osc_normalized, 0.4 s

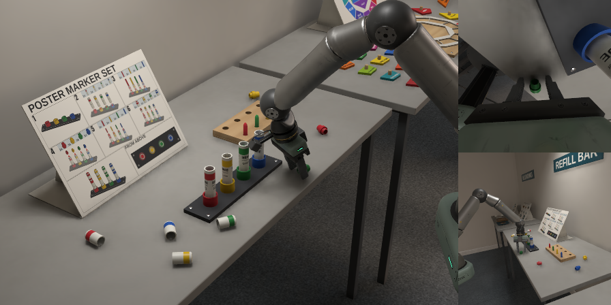R 469 -216 798, -28 -19 -94, 54 -84 0, 45. Base. Camera 529 1259 1712, 7 -86 -51, -100 -7 -1

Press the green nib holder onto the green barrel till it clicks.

[0.001, -0.006, -0.001, 0.000, 0.000, 0.000, 0.92, 0.000, 0.000, 0.000]
